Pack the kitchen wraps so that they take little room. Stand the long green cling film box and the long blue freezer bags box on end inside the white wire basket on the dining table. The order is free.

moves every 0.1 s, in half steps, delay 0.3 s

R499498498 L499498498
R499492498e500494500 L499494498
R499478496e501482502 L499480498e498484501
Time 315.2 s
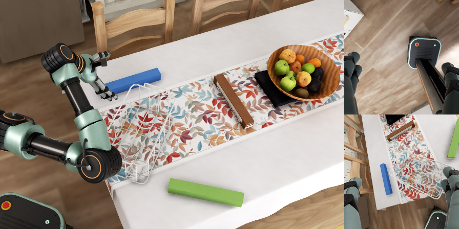C555 R461780480553575539516536408126t500425646i512574647m488574647e462772394 L280820534500600500594500465126t500575645i512426647m488426647e215746492

R497462497e496460495 L499462498e498468501
R497450499e482428479 L499450498e502450495
R497446499e472412469 L499448496e504446494
R497450497e483432482 L497450497e503450497
R497458497e514478516 L497458499e497462503
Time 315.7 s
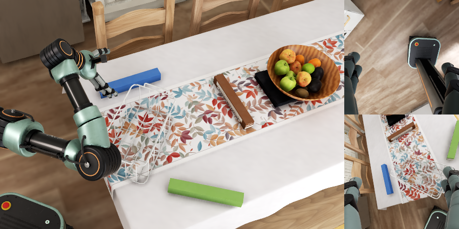C555 R462774480553575539516536408126t500425646i512574647m488574647e462767394 L280814534500600500594500465126t500575645i512426647m488426647e215742492

R500478500e534520537 L500478500e494482508
Re521520524
hold
R499498496
L496496495
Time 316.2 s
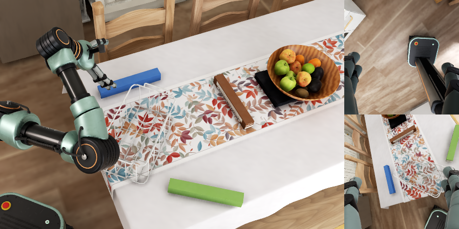C555 R461765480553575539516536408126t500425646i512574647m488574647e462756393 L280805534500600500594500465126t500575645i512426647m488426647e215731492

Rt500501500i500499500m500499500
R506508500496502501500t500509500i500491500m500491500
R520526510491504503500t500512500i500488500m500488500
R531550521486506509500t500511500i500489500m500489500
R538574529483508512500t500508499i500490499m500490499e526536544
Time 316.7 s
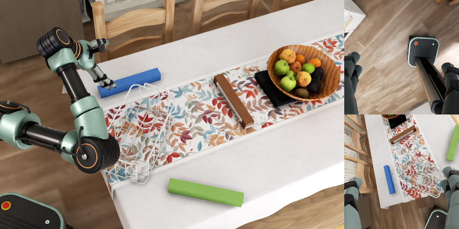C555 R461765479553575539515536408126t500426646i512573647m488573647e462756393 L280805534500600500594500465126t500575645i512426647m488426647e215731492

R538592536482506517500t500507500i500489500m500489500e532566555
R529598536486504520500t500506500i500489500m500489500e527582552
R520602533489504523500t500506500i500495500m500495500e510538522
R514602527491504522500t500507500i500496500m500496500e501506502
R511604519493504522500t500503500i500500499m500500499e501492502
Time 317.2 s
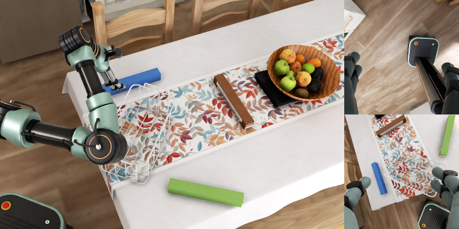C555 R470783487546585525507524403096t500442646i512554647m488554647e467763402 L280805535500600500594500465126t500575645i512426647m488426647e215731492

R513604514493504522500t500503501i500493500m500493500e504528511
R521602505491506518500t500501500i500498500m500498500e504542511
R529606498491508516500i500498500m500498500e500556513
R540598486489510510500t500511499i500493500m500493500e498544505
R550590479489510506500t500502499i500501500m500501500e496538501
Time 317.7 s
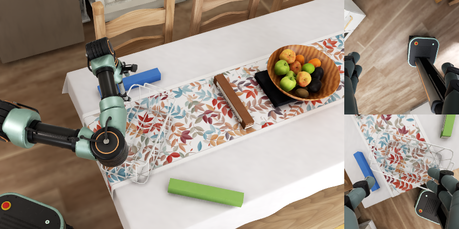C555 R474812493528595515499516401083t500448646i512548646m488548646e468770406 L280804534500600500594500465126t500575645i512426647m488426647e215731492

R561584468488510502500
R567578462487510500500
R570568459489508498500
R573568454490508495500
R573564449492508494500
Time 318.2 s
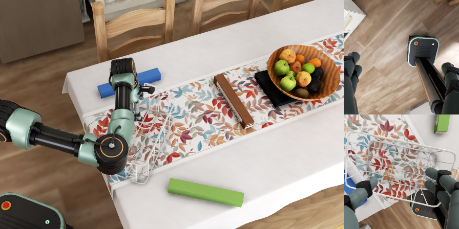C555 R487837488522598503489505401078t500452645i512546647m488546647e468782407 L280805534500600500594500465126t500575645i512426647m488426647e215731492

R572564445492506494500
R570564444494504494500
R565566444495504493500
R561568439497504491500
R557568438499502492500
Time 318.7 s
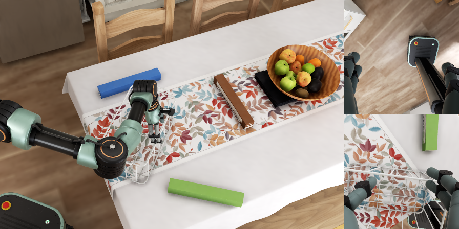C555 R507856475524597492483497402080t500451645i512547647m488547647e467784405 L280805534500600500594500465126t500575645i512426647m488426647e215731492

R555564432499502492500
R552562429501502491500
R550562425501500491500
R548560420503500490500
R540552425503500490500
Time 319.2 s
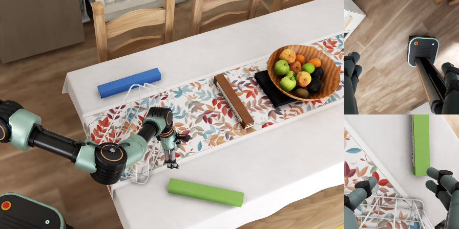C555 R523874458531595490480496402080t500451645i512548647m488548647e466787403 L280805534500600500594500465126t500575645i512426647m488426647e215731492

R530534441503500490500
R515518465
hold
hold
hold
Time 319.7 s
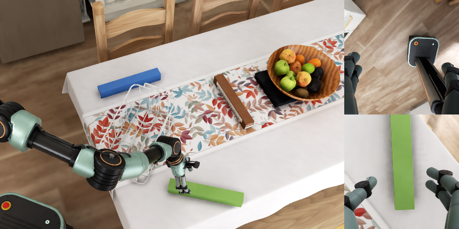C555 R534887440538592492480500402080t500451645i512548647m488548647e464790399 L281804534500600500594500465126t500575645i512426647m488426647e215731492

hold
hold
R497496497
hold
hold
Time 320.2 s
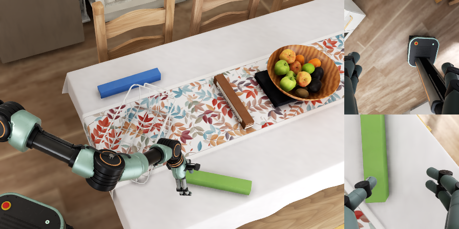C555 R535888440538592492480500402080t500451645i512548647m488548647e464790399 L280805534500600500594500465126t500575645i512426647m488426647e215731492

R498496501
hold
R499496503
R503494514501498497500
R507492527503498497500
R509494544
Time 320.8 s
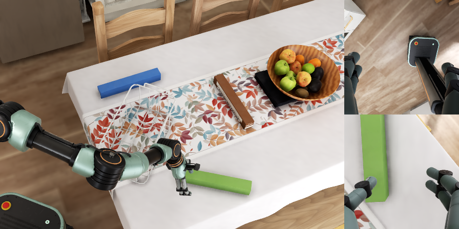C555 R534888440538592492480500402080t500451645i512548647m488548647e464789399 L280805534500600500594500465126t500575645i512426647m488426647e215731492

R507500557501500497500
R503504558499500498500
R499506547497500499500
R497504528
hold
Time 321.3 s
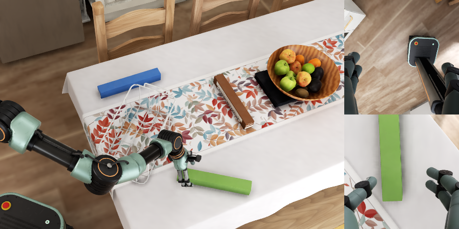C555 R536887450539592494481502402080t500451645i512548647m488548647e461802401 L280805534500600500594500465126t500575645i512426647m488426647e215731492

hold
hold
hold
hold
R511524496t500505500i500495500m500495500
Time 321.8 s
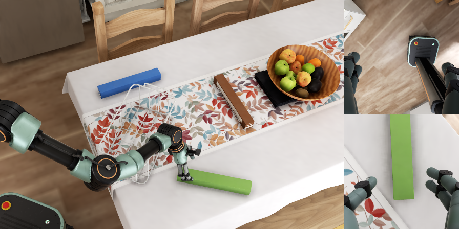C555 R536888455539592493481500402080t500451645i512548647m488548647e459811407 L280805534500600500594500465126t500575645i512426647m488426647e215731492

R523552492498500501500t500509500i500491500m500491500
R525564493t500511500i500488500m500488500
R524558496t500509500i500488500m500488500
R518544496t500502500i500498500m500498500
R511528496t500510499i500493499m500493499
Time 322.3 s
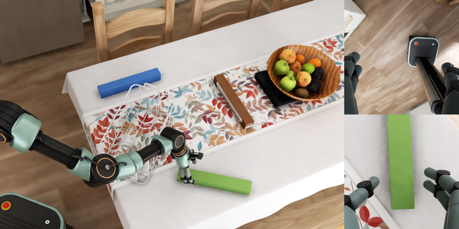C555 R540895454539592492481500402068t500457645i512542647m488542647e457816412 L280805534500600500594500465126t500575645i512426647m488426647e215731492

R503512497t500504500i500497500m500497500
R499502498t500504500
Rt500507499i500493499m500493499
Rt500502500i500497500m500497500
Rt500504500i500495500m500495500
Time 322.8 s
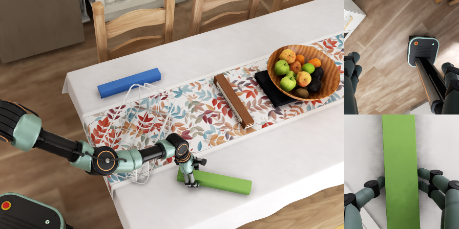C555 R543904454539592492481499402048t500467645i512532646m488532646e455821423 L280805534500600500594500465126t500575645i512426647m488426647e215731492

Ri500498500m500498500
Rt500512497i500491498m500491498
Rt500521494i500484496m500484496
Rt500523492i500482495m500482495
Rt500523492i500481495m500481495
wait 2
R499472498
R499448503504500501500
R498432518516502503500
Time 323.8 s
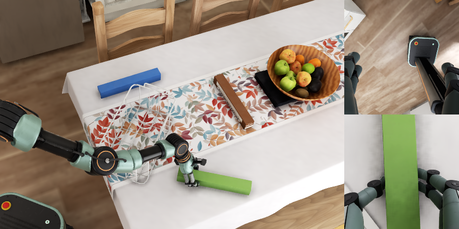C555 R543904454539592492481499402039t500472645i512528646m488528646e455822423 L280805534500600500594500465126t500575645i512426647m488426647e215731492

R495434534529506505500
R494436544536508507500
R494444549538508506500
R494450551538508506500
R494454549538508506500
